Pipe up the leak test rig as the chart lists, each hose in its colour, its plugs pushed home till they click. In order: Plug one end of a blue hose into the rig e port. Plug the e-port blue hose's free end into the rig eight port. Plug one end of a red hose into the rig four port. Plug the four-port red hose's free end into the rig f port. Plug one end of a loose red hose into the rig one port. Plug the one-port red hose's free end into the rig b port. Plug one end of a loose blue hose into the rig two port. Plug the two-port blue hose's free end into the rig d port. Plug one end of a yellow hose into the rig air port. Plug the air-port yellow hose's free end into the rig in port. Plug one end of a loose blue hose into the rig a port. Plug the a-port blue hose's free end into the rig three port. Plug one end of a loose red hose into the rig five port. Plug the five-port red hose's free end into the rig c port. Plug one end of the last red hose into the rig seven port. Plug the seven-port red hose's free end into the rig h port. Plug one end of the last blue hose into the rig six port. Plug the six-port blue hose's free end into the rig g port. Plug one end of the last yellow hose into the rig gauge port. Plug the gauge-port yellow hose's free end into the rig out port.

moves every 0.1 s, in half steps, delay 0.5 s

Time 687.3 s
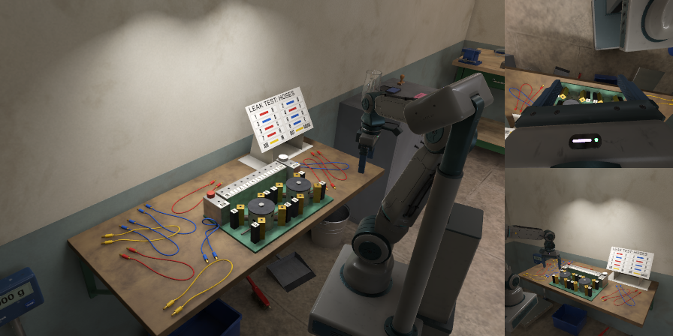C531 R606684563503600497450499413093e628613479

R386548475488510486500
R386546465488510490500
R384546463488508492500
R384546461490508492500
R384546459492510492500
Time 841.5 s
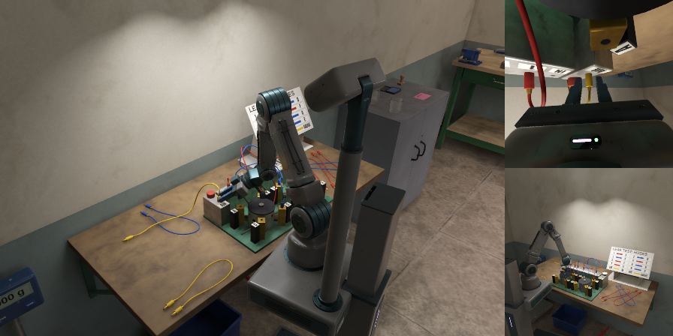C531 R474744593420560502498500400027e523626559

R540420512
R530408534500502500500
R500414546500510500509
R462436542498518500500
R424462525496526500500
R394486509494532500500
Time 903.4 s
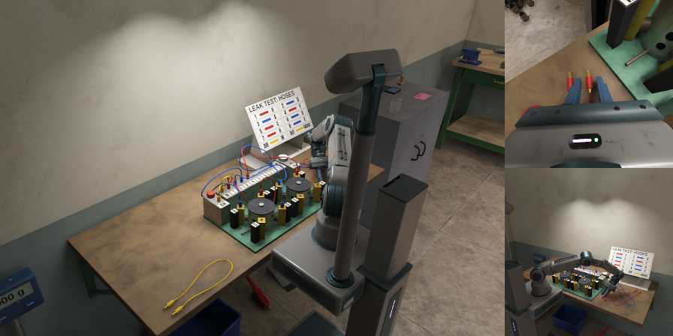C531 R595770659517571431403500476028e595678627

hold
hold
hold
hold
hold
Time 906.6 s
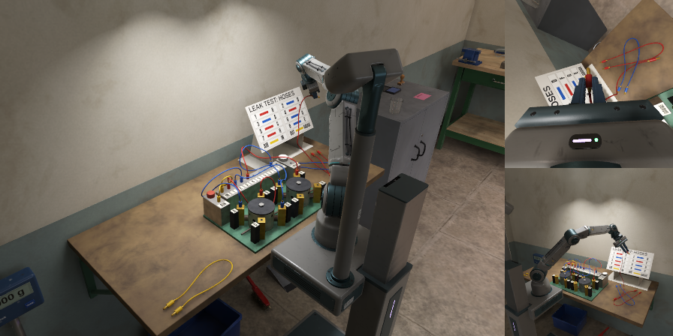C531 R582678717531581550522545414012e588636603

R500428502508478482500
R500428506508480480500
R498428512510480480500
R494428520510480480500
R496428524510480480500e496510514
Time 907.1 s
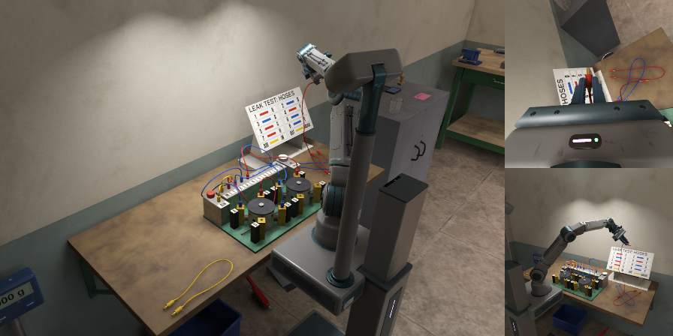C531 R582661717531572561546545423012e588630597

R496428522510482478500e494512516
R498428518510484478500
R496426508512484478500
R496428502512484478500
R500430496512484478500
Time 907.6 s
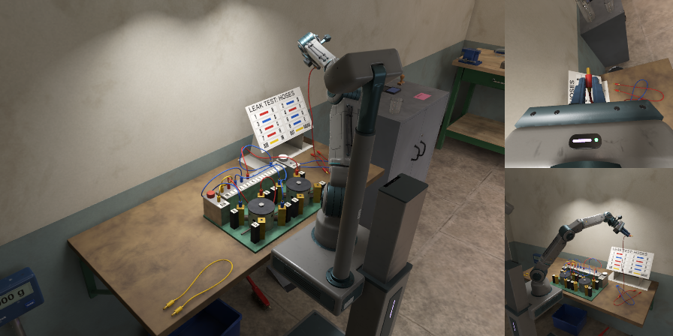C531 R582642720531562572566541437012e587628594

R500436496510486480500
R500450496508490484500
R498466496506494488500
R500482498
hold
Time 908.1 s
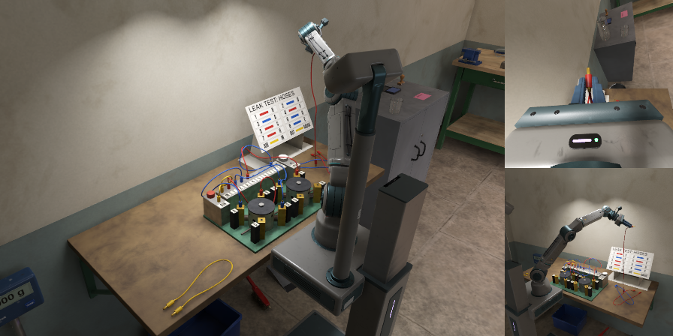C531 R581625722530549581581532451012e585629596

hold
hold
hold
hold
hold
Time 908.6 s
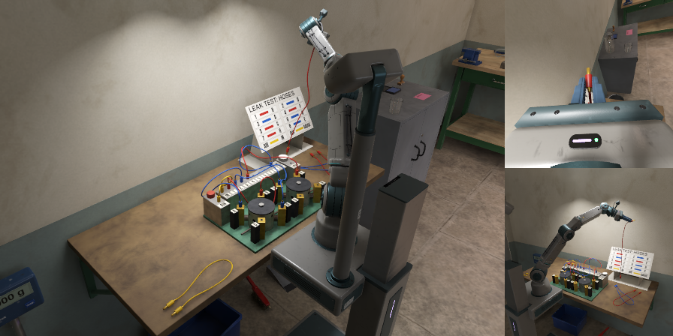C531 R581615722530542586587525457012e585628594

hold
hold
hold
hold
hold
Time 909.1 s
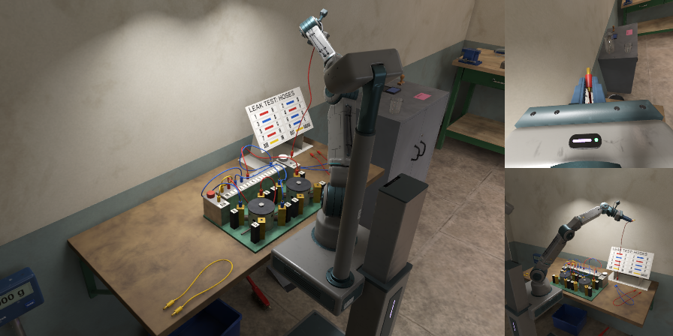C531 R581615722530542586587525457012e585628594

hold
hold
hold
hold
hold
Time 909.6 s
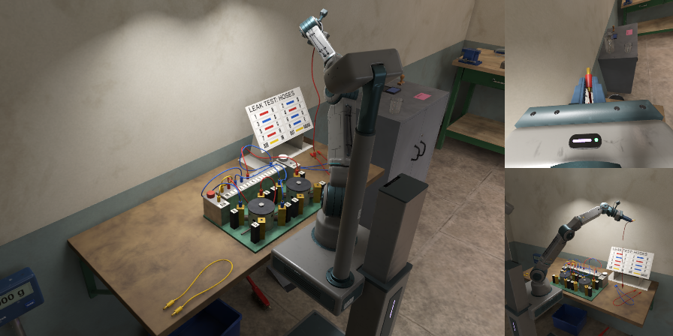C531 R581615722530542586587525457012e585628594

hold
hold
hold
hold
hold
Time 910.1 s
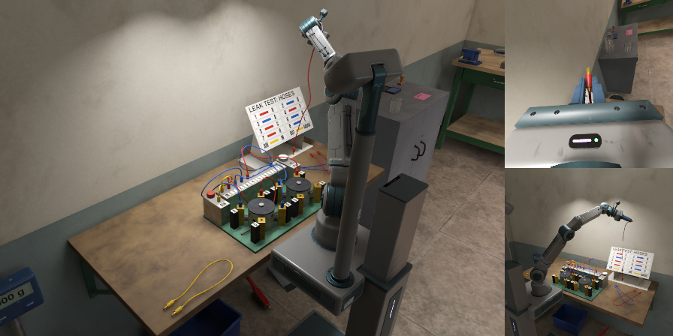C531 R581615722530542586587525457012e585628594

hold
hold
hold
hold
hold
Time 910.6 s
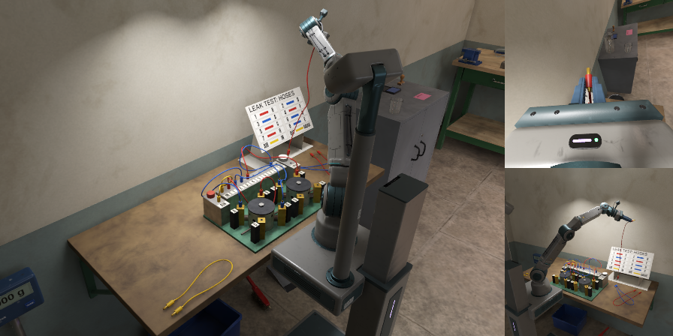C531 R581615722530542586587525457012e585628594

hold
hold
hold
hold
hold
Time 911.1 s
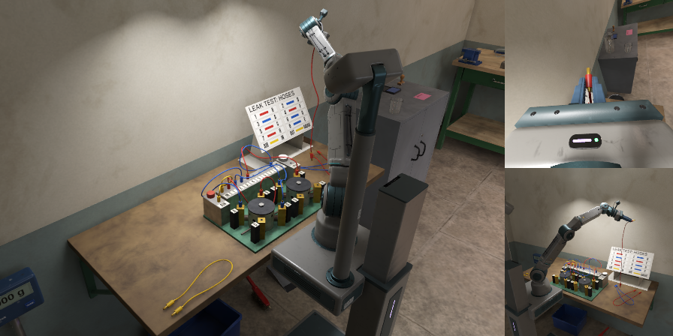C531 R581615722530542586587525457012e585628594

hold
hold
hold
hold
hold
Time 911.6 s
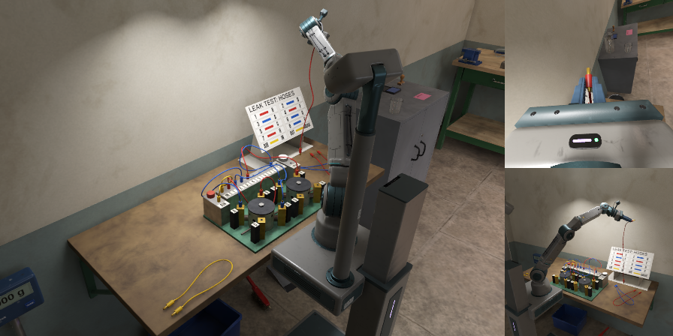C531 R581615722530542586587525457012e585628594

hold
hold
hold
hold
hold
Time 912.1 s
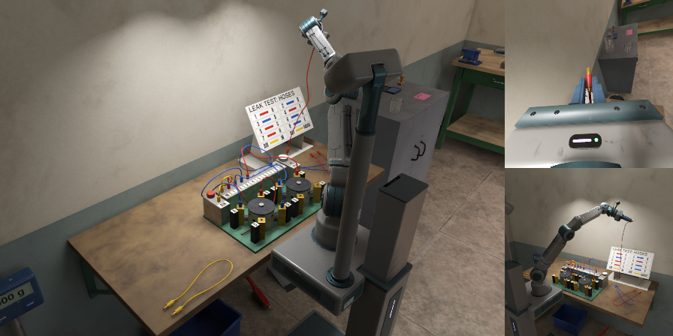C531 R581615722530542586587525457012e585628594

hold
hold
hold
hold
hold
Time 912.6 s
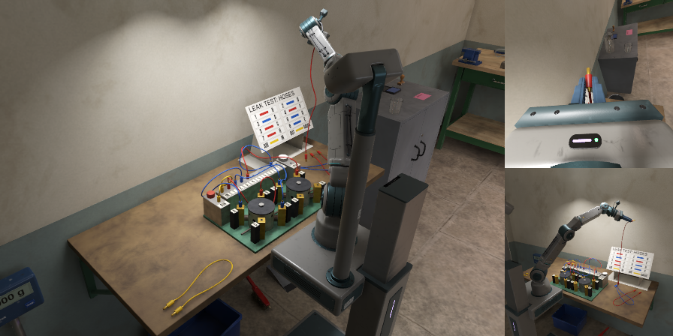C531 R581615722530542586587525457012e585628594

hold
hold
hold
hold
hold
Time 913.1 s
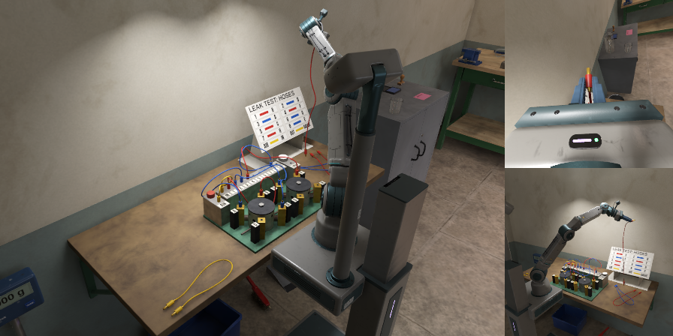C531 R581615722530542586587525457012e585628594

hold
hold
hold
hold
hold
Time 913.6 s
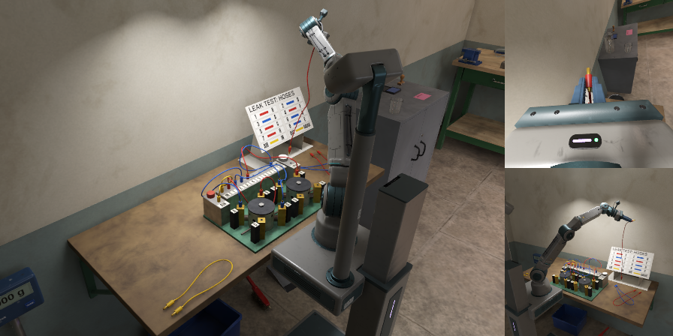C531 R581615722530542586587525457012e585628594

hold
hold
hold
hold
hold
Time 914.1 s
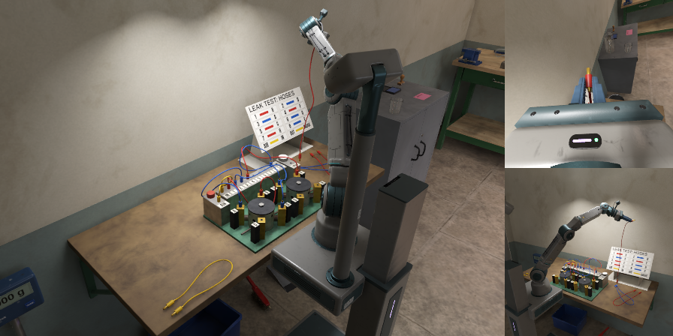C531 R581615722530542586587525457012e585628594

hold
hold
hold
hold
hold
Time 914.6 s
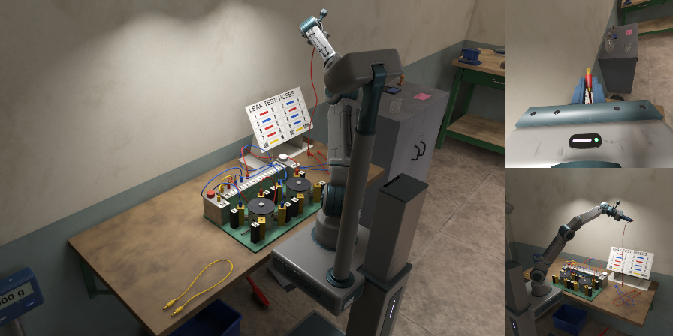C531 R581615722530542586587525457012e585628594

hold
hold
hold
hold
hold
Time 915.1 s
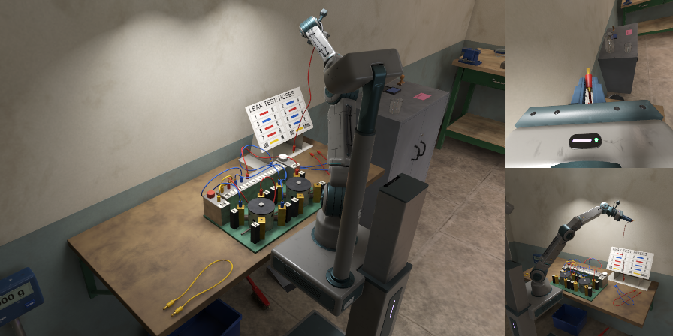C531 R581615722530542586587525457012e585628594

hold
hold
hold
hold
hold
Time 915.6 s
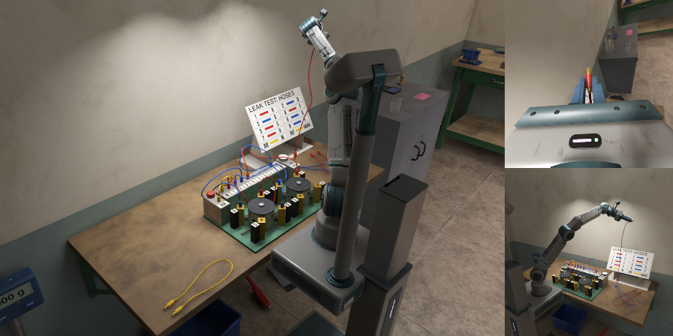C531 R581615722530542586587525457012e585628594

hold
hold
hold
hold
hold
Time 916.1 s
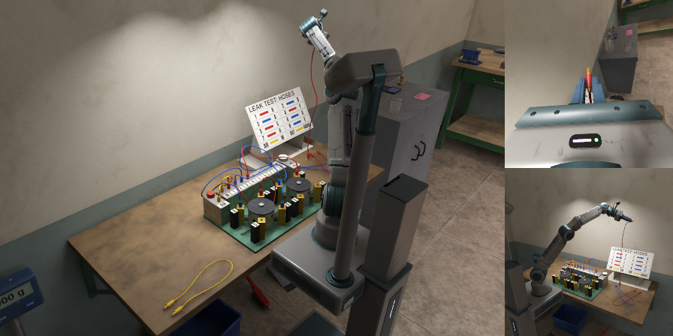C531 R581615722530542586587525457012e585628594

hold
hold
hold
hold
hold
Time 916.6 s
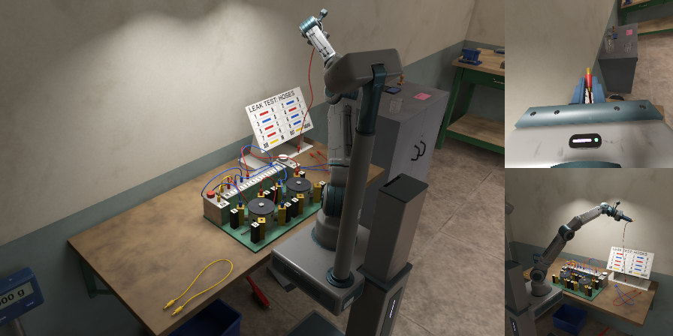C531 R581615722530542586587525457012e585628594

hold
hold
hold
hold
hold
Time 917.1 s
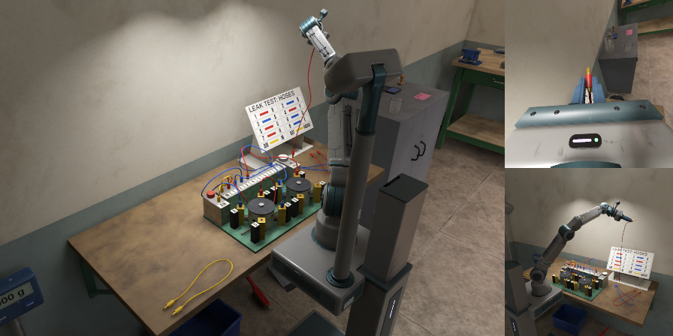C531 R581615722530542586587525457012e585628594

hold
hold
hold
hold
hold
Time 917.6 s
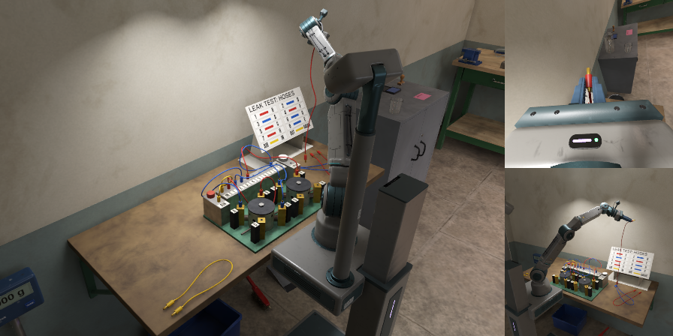C531 R581615722530542586587525457012e585628594

hold
hold
hold
hold
hold
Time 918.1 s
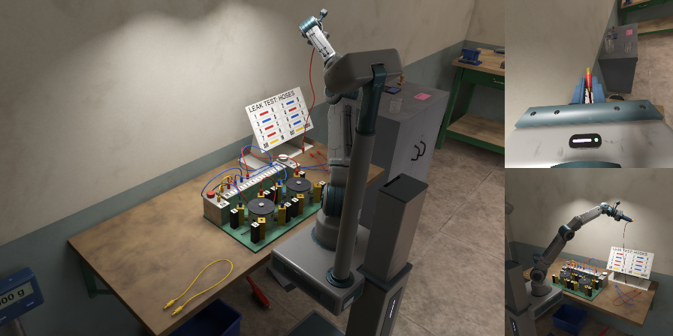C531 R581615722530542586587525457012e585628594

hold
hold
hold
hold
hold
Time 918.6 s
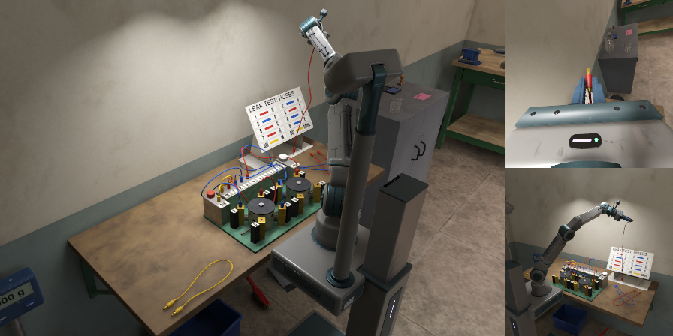C531 R581615722530542586587525457012e585628594

hold
hold
hold
hold
hold
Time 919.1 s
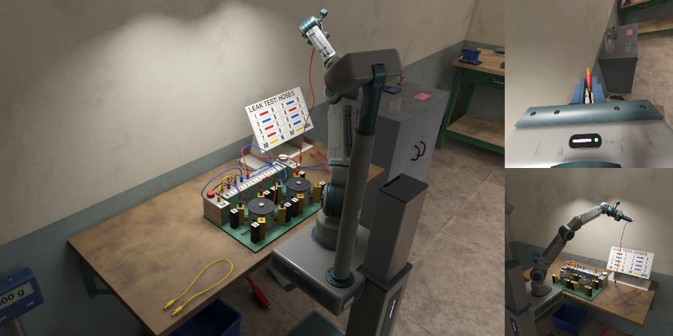C531 R581615722530542586587525457012e585628594

hold
hold
hold
hold
hold
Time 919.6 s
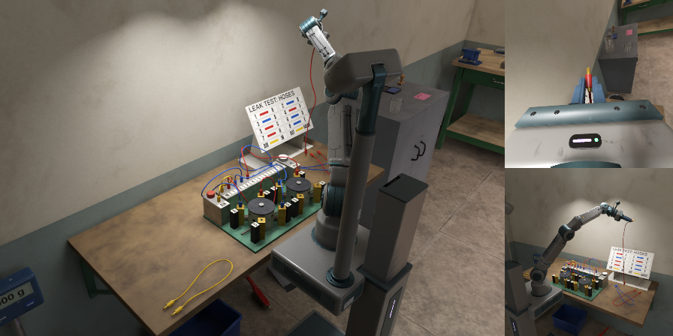C531 R581615722530542586587525457012e585628594

hold
hold
hold
hold
hold
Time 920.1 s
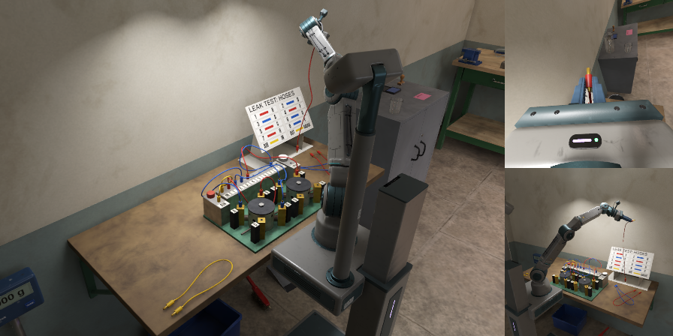C531 R581615722530542586587525457012e585628594

hold
hold
hold
hold
hold
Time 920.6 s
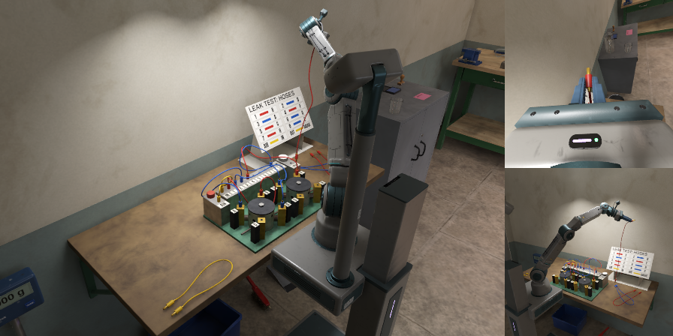C531 R581615722530542586587525457012e585628594

hold
hold
hold
hold
hold
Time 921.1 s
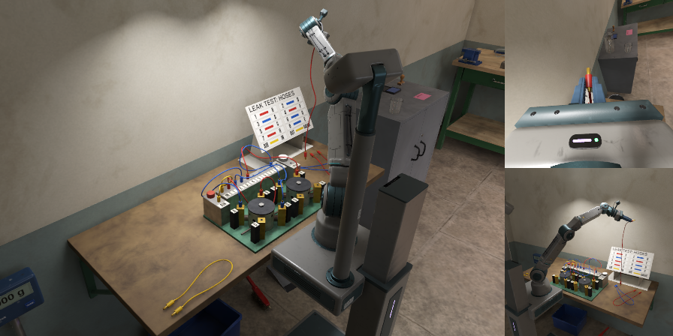C531 R581615722530542586587525457012e585628594

hold
hold
hold
hold
hold
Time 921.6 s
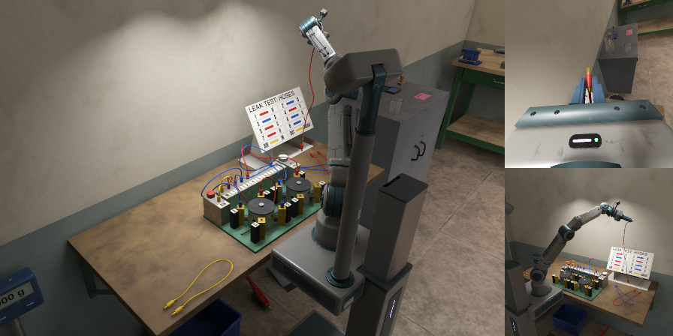C531 R581615722530542586587525457012e585628594

hold
hold
hold
hold
hold
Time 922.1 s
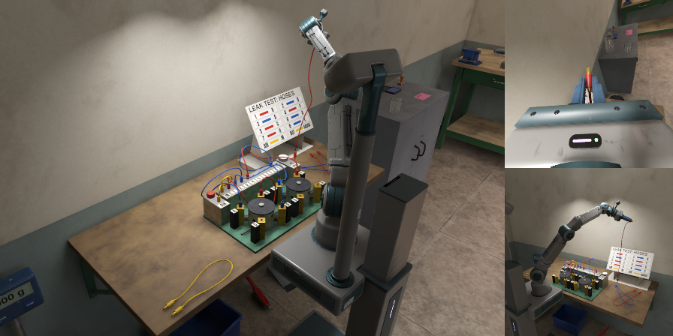C531 R581615722530542586587525457012e585628594

hold
hold
hold
hold
hold
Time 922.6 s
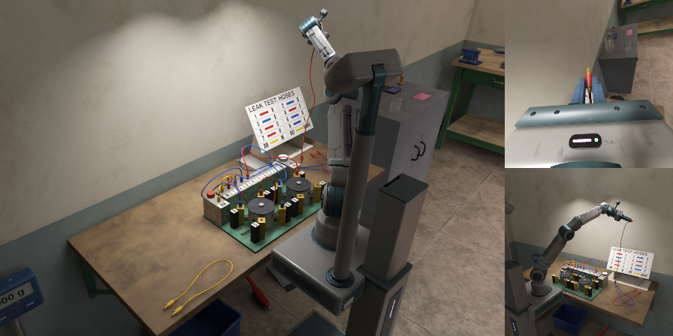C531 R581615722530542586587525457012e585628594

hold
hold
hold
hold
hold
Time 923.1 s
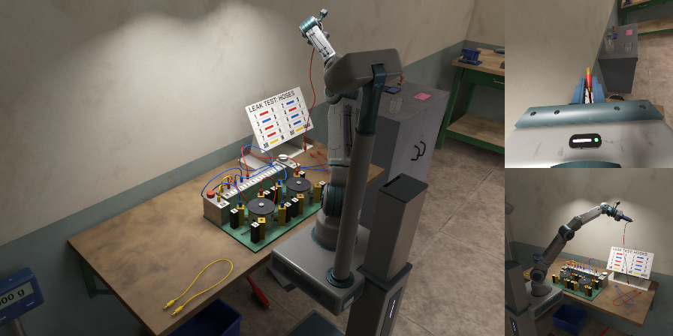C531 R581615722530542586587525457012e585628594

hold
hold
hold
hold
hold
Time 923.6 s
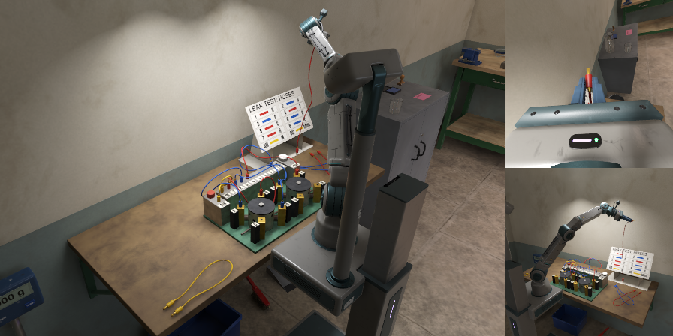C531 R581615722530542586587525457012e585628594

hold
hold
hold
hold
hold
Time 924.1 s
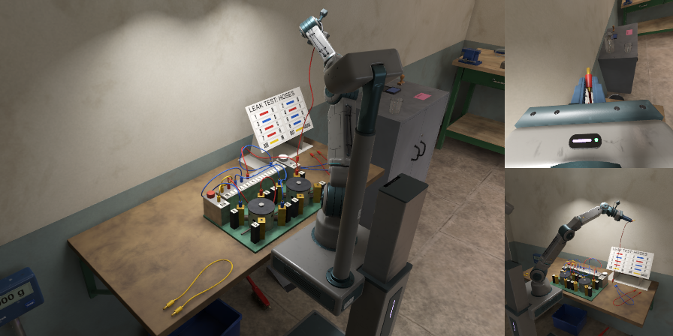C531 R581615722530542586587525457012e585628594

hold
hold
hold
hold
hold
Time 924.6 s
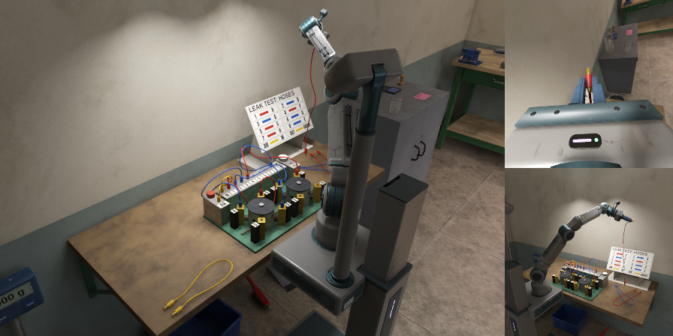C531 R581615722530542586587525457012e585628594

hold
hold
hold
hold
hold
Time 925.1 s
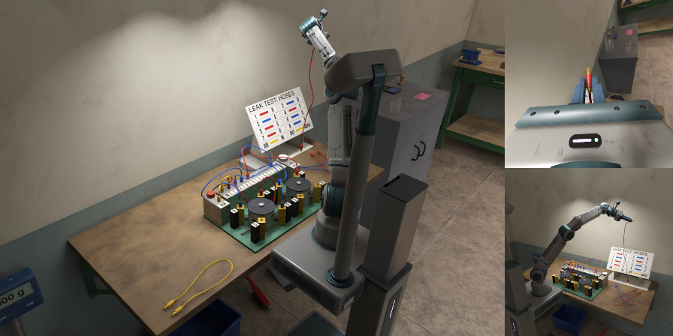C531 R581615722530542586587525457012e585628594

hold
hold
hold
hold
hold
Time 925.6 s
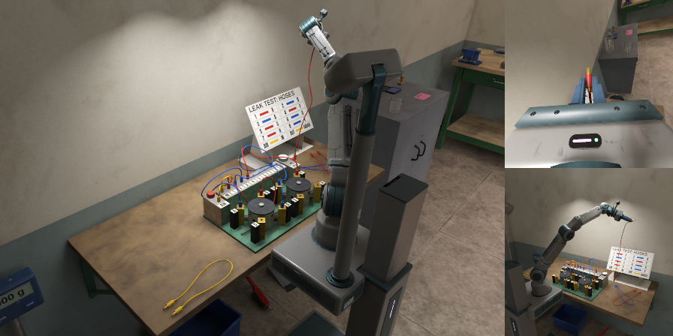C531 R581615722530542586587525457012e585628594

hold
hold
hold
hold
hold
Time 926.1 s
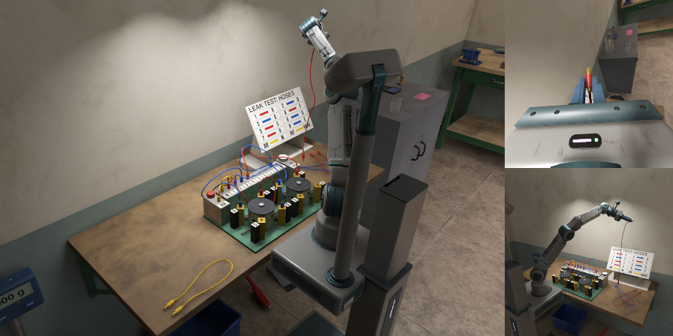C531 R581615722530542586587525457012e585628594

hold
hold
hold
hold
hold
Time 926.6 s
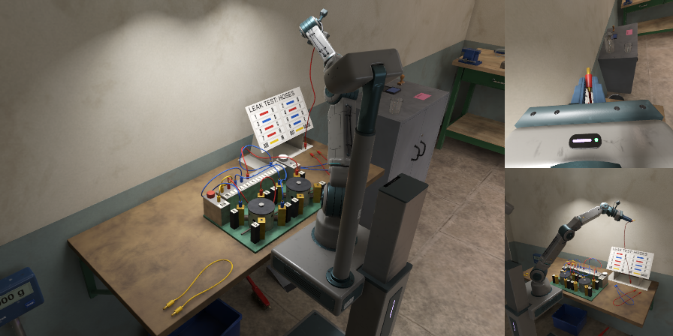C531 R581615722530542586587525457012e585628594

hold
hold
hold
hold
hold
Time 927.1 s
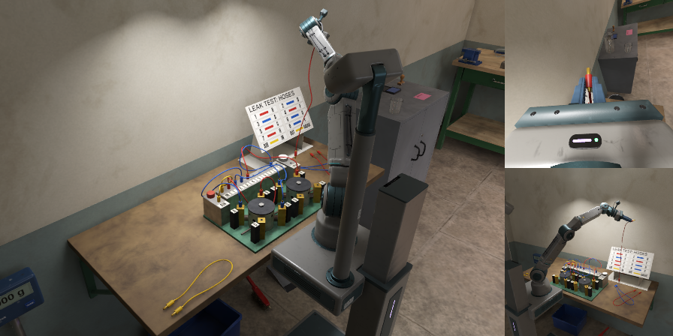C531 R581615722530542586587525457012e585628594

hold
hold
hold
R512500486500502498500
R528500470500504498500
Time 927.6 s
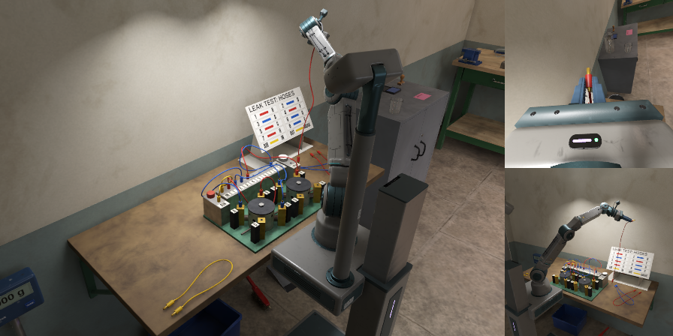C531 R581615722530542586587525457012e585628594

R552498444504510500500
R569500422506516502500
R581502407508520506500
R583500403510522512500
R585504405514524516500
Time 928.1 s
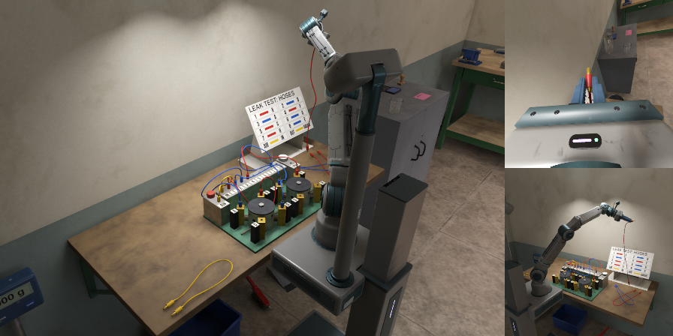C531 R582616721531542585587524457012e585627593

R579514411514524518500
R563538428512520522500
R546566448508516528500
R528598470504512534500
R512618484500508538500
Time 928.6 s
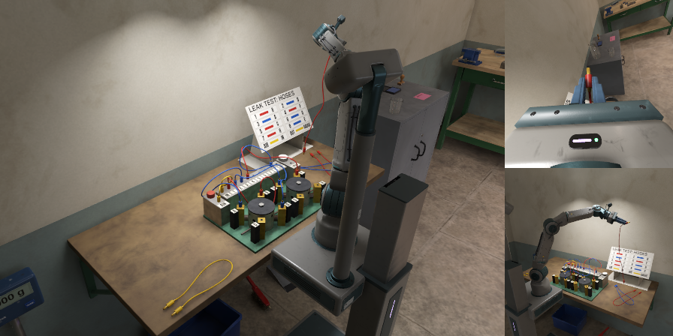C531 R601615700542537583578532446012e589614569

R502628488500506540500
R492626488500506542500
R470614480500504542500
R446600474502502542500
R420588469504498542500
